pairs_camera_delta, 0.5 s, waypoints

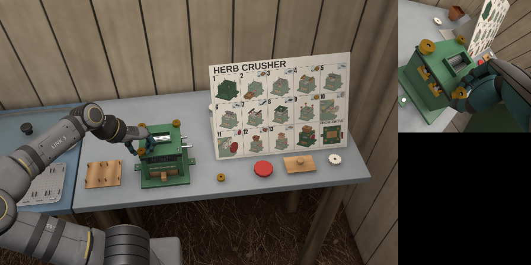R -162 50 1057, 5 66 75, 94 -29 19, 20, tips 13 20 105, 18 53 106, 4 53 106. Base. Camera 956, -5 -66 -75

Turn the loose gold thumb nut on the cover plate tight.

position x=+0 y=+0 z=+0 rotation rx=+0.3 ry=+3.7 rz=+4.1 grip=-18 thumb thumb_x=+2 thumb_y=+25 thumb_z=-8 index index_x=-1 index_y=-15 index_z=-5 middle middle_x=+0 middle_y=-8 middle_z=-3
